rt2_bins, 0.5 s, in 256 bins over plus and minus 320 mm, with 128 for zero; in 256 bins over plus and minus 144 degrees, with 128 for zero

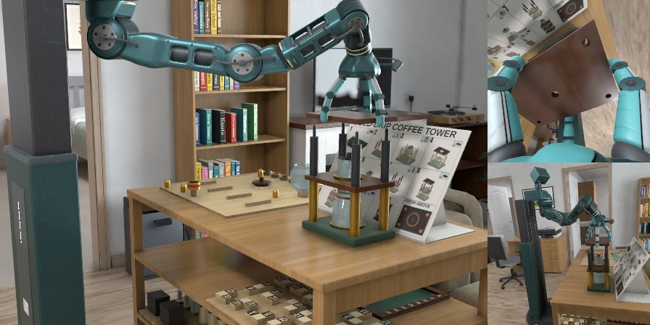R 538 -390 1126, 0 1 -100, -88 -47 0, 142, tips 0 -82 153, 64 37 155, -70 41 153. Base. Camera -503 -1444 1273, 55 82 -18, 83 -56 -1

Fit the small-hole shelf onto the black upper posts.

0 128 128 121 128 128 128 36 128 129 128 128 128 128 128 128 128 128 128 128
